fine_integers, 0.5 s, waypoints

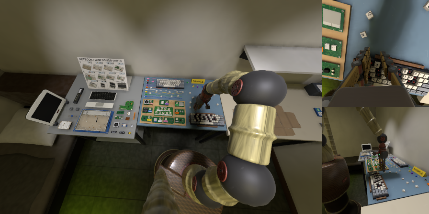R 548 129 71, 0 0 -100, 65 -76 0, 26. Base. Camera 34 222 919, 40 21 -89, 46 -89 0
54835,12859,7114,29442,10868,-71,2600,0,0,0

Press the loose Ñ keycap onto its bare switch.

56163,18132,4998,27654,14957,79,2600,8,-2,0
